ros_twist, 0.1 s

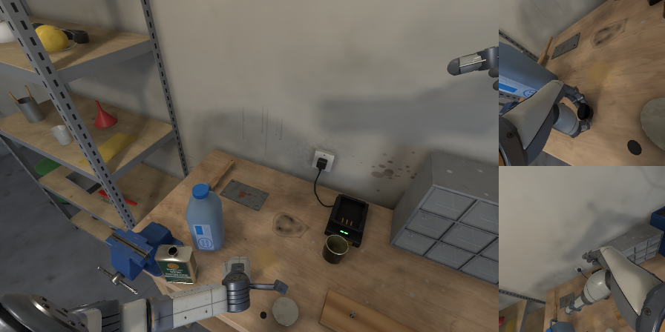R 463 -59 671, 36 78 -50, 86 -49 -14, 96, tips 15 -12 123, 21 106 124, 4 106 125, -13 107 122, -28 104 102. L 379 198 18, -1 0 -100, -87 -50 1, 28, tips 15 -24 124, 24 -67 125, 6 -67 125, -10 -40 58, -21 -40 53. Camera 114 39 762, 66 35 -67, 47 -89 0

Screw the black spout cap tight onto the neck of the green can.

right_twist: {linear: {x: 0.000, y: 0.000, z: 0.000}, angular: {x: 0.00, y: 0.00, z: 0.00}}
right_gripper: {position: 0.096}
right_thumb: {thumb_x: 0.000, thumb_y: 0.000, thumb_z: 0.000}
right_index: {index_x: 0.000, index_y: 0.000, index_z: 0.000}
right_middle: {middle_x: 0.000, middle_y: 0.000, middle_z: 0.000}
right_ring: {ring_x: 0.000, ring_y: 0.000, ring_z: 0.000}
right_little: {little_x: 0.000, little_y: 0.000, little_z: 0.000}
left_twist: {linear: {x: 0.001, y: -0.002, z: 0.056}, angular: {x: 0.00, y: 0.00, z: 0.00}}
left_gripper: {position: 0.013}
left_thumb: {thumb_x: 0.000, thumb_y: 0.000, thumb_z: 0.000}
left_index: {index_x: 0.000, index_y: 0.000, index_z: 0.000}
left_middle: {middle_x: 0.000, middle_y: 0.000, middle_z: 0.000}
left_ring: {ring_x: 0.000, ring_y: 0.000, ring_z: 0.000}
left_little: {little_x: 0.000, little_y: 0.000, little_z: 0.000}
